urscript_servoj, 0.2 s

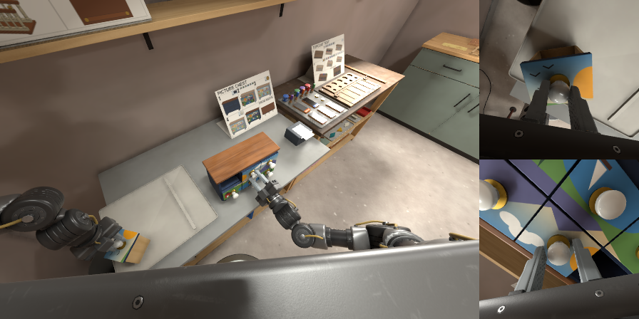R joints 18 33 -84 98 50 -2 156, 484 -100 167, 87 49 0, -28 50 -82, 37. L joints 67 75 -106 133 -63 -30 -166, 260 414 155, 0 0 -100, 79 -61 0, 26. Torso joints 908. Base. Camera 122 -7 795, 59 -5 -81, -8 -100 0
servoj([0.3056, 0.5680, -1.4591, 1.7069, 0.8721, -0.0433, 2.7172]) # right
rq_move(169) # right
servoj([1.1616, 1.3099, -1.8546, 2.3262, -1.1050, -0.5278, -2.8942]) # left
rq_move(194) # left
set_torso([0.908])
set_base([0.000, 0.000, 0.0000])

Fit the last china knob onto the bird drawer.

servoj([0.3072, 0.5668, -1.4579, 1.7082, 0.8696, -0.0482, 2.7201]) # right
rq_move(157) # right
servoj([1.1550, 1.3101, -1.8568, 2.3181, -1.0943, -0.5303, -2.9055]) # left
rq_move(255) # left
set_base([0.000, 0.000, -0.0001])
